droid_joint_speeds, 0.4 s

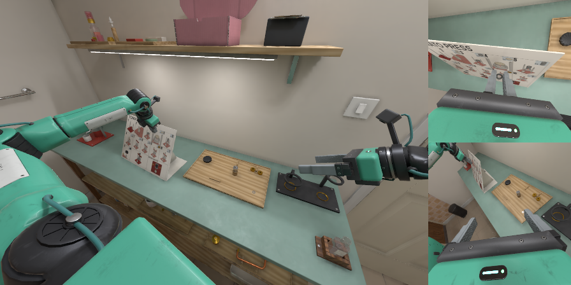R joints 56 24 -30 119 -96 87 12, 510 -16 385, 13 81 -58, 91 -33 -25, 110. L joints 65 95 -60 101 -107 80 8, 492 688 270, 29 31 -90, 4 -95 -31, 15. Torso joints 630. Base. Camera 127 50 658, 67 46 -58, 56 -83 0

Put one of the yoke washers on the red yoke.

[0.00, 0.00, 0.00, 0.00, 0.00, 0.00, 0.00, 0.00, 0.00, 0.00, 0.00, 0.00, 0.00, 0.00, 0.00, 0.90, 0.000, -0.047, 0.235, 0.002]
